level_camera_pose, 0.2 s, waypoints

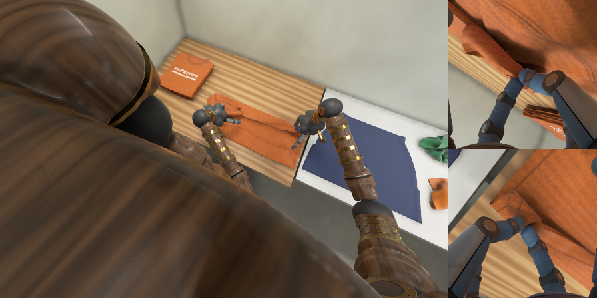R 454 795 401, 8 98 15, -89 0 46, 0, tips 0 -9 179, 115 0 177, 0 10 180, -115 0 177. L -16 783 502, 29 77 57, -35 64 -68, 0, tips 0 7 180, 115 0 177, 1 -11 179, -115 0 177. Base. Head 38 70. Camera 1657, 0 94 34, 100 0 0
R614699350508598515411500546000t500500500i500500500m500500500r500500500 L496696376529577557465564432000t500500500i500500500m500500500r500500500 B500500500 E500500

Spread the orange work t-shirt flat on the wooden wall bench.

R613698350507599514411500546039t500481499i528500484m500522499r474500484 Lt500474482i501500499m500536474r499500500
